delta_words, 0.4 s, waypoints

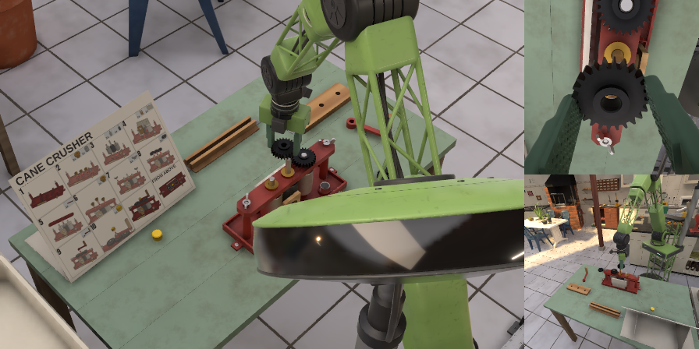R 61 1266 1227, 1 100 1, 92 0 -40, 55. Base. Camera 1499, 0 74 67, 100 -1 0

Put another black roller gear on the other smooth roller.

R left 27 down 35 near 36 ccw 1 close 12 B500500500
